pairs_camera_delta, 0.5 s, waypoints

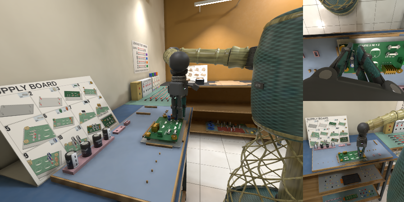R 126 57 657, 4 97 24, -62 22 -76, 15. Base. Camera 300, -5 -97 -24

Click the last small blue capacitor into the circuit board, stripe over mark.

position x=+1 y=+11 z=+3 rotation rx=-0.1 ry=+0.2 rz=-0.2 grip=-15 | base forward=+0 left=+0 turn_left=+0.0
